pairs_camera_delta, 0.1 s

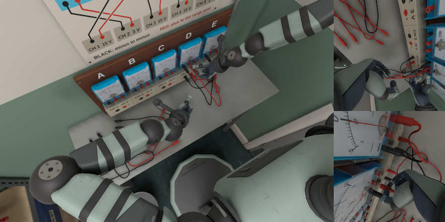R 108 -175 744, -95 1 33, 32 23 92, 2, tips 15 28 90, 16 47 92, 5 38 52, -9 36 47. L 88 -48 661, 53 -76 37, 7 -40 -92, 11, tips 14 -23 90, 15 -56 91, 5 -36 63, -9 -34 55. Base. Camera 762, -1 -38 -93

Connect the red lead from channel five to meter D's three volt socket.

R: position x=-1 y=-2 z=+0 rotation rx=+0.0 ry=-0.1 rz=+0.2 grip=-2 thumb thumb_x=+3 thumb_y=+16 thumb_z=-8 index index_x=+3 index_y=-14 index_z=-9 middle middle_x=+0 middle_y=+0 middle_z=+0 ring ring_x=+0 ring_y=+0 ring_z=+0 | L: position x=-1 y=+0 z=+0 rotation rx=+0.0 ry=+0.1 rz=+0.0 grip=+1 thumb thumb_x=+0 thumb_y=+0 thumb_z=+0 index index_x=+0 index_y=+0 index_z=+0 middle middle_x=+0 middle_y=+0 middle_z=+0 ring ring_x=+0 ring_y=+0 ring_z=+0 | base forward=+0 left=+0 turn_left=+0.0
